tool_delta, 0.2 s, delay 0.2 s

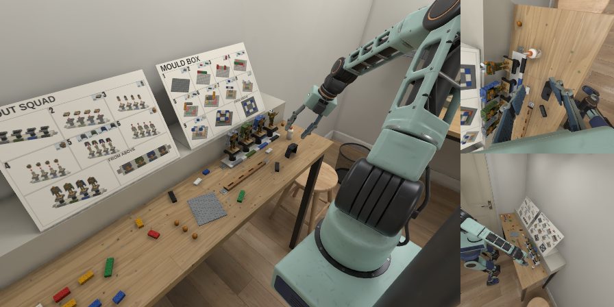R 271 532 847, -35 92 19, 90 39 -20, 62. Base. Camera 635, 1 61 79, 100 -1 0

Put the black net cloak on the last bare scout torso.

R479497499479487440500
